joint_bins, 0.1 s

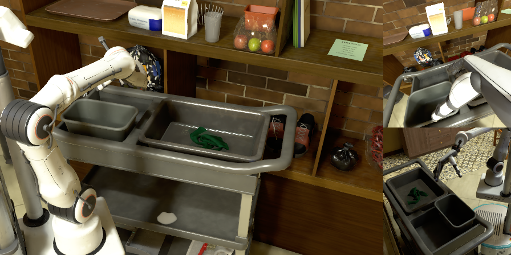R joints -42 -22 119 17 45 12, 334 432 1169, -31 61 -73, 93 35 -10, 136, tips 21 -16 175, 30 148 177, 6 149 178, -18 150 173, -40 147 146. Torso joints 440. Camera 1 -1003 1933, 34 76 -56, 92 -40 2

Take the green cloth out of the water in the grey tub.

130 136 123 113 126 138 255 128 128 128 128 128 128 128 128 128 128 128 128 128 128 128 128
